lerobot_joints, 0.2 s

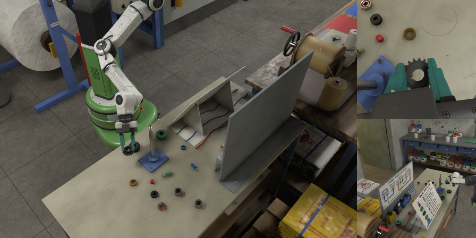R joints 115 65 -102 83 34 -43 50, 552 -670 110, 34 -58 -74, -86 -51 0, 35. Torso joints 499. Base. Camera 1153 -1389 1231, -30 63 -72, 90 43 0
{"j1.pos": 114.8, "j2.pos": 65.0, "j3.pos": -102.0, "j4.pos": 82.8, "j5.pos": 33.6, "j6.pos": -43.4, "j7.pos": 50.1, "grip.pos": 37, "t1.pos": 498.7, "forward.pos": 0.0, "left.pos": 0.0, "turn_left.pos": 0.0}

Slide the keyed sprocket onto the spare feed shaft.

{"j1.pos": 114.8, "j2.pos": 65.0, "j3.pos": -101.9, "j4.pos": 82.9, "j5.pos": 33.6, "j6.pos": -43.4, "j7.pos": 50.2, "grip.pos": 1, "t1.pos": 498.7, "forward.pos": -2.6, "left.pos": -6.2, "turn_left.pos": 0.2}
